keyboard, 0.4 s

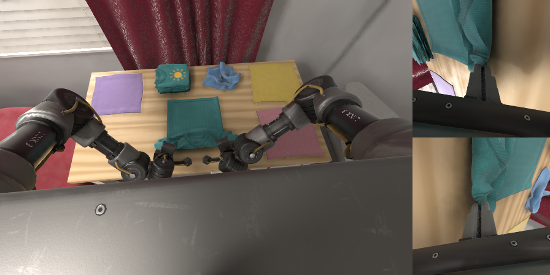R 75 732 299, -6 72 69, -40 -65 65, 3. L -159 732 278, -6 72 69, -27 65 -71, 3. Base. Camera 1617, 0 91 40, 100 0 0

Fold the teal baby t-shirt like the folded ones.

R> d2 f4 s10 e1 j1 x3 L> f4 s11 q1 l1 x3
